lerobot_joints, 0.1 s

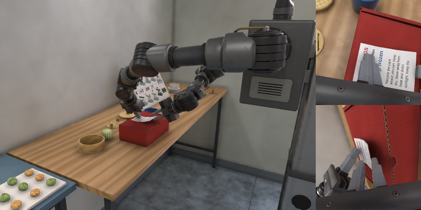R joints 61 12 -104 103 0 -91 14, 556 -9 116, 85 0 -52, -52 0 -85, 14. L joints 85 4 -124 51 -25 34 -111, 654 -11 101, 0 -58 -81, -100 0 0, 0. Torso joints 852. Base. Camera 8 998 549, 44 -84 -31, -88 -47 2
{"right_j1.pos": 61.4, "right_j2.pos": 12.1, "right_j3.pos": -104.0, "right_j4.pos": 103.2, "right_j5.pos": 0.0, "right_j6.pos": -91.0, "right_j7.pos": 13.8, "right_grip.pos": 13, "left_j1.pos": 84.8, "left_j2.pos": 3.5, "left_j3.pos": -123.9, "left_j4.pos": 51.1, "left_j5.pos": -24.7, "left_j6.pos": 34.2, "left_j7.pos": -111.3, "left_grip.pos": 0, "t1.pos": 852.4, "forward.pos": 0.0, "left.pos": 0.0, "turn_left.pos": 0.0}

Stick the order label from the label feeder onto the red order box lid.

{"right_j1.pos": 61.2, "right_j2.pos": 12.4, "right_j3.pos": -103.6, "right_j4.pos": 108.6, "right_j5.pos": -0.1, "right_j6.pos": -96.1, "right_j7.pos": 13.5, "right_grip.pos": 13, "left_j1.pos": 84.0, "left_j2.pos": 2.7, "left_j3.pos": -124.5, "left_j4.pos": 49.3, "left_j5.pos": -24.7, "left_j6.pos": 34.8, "left_j7.pos": -111.5, "left_grip.pos": 0, "t1.pos": 851.9, "forward.pos": 0.0, "left.pos": 0.0, "turn_left.pos": 0.0}
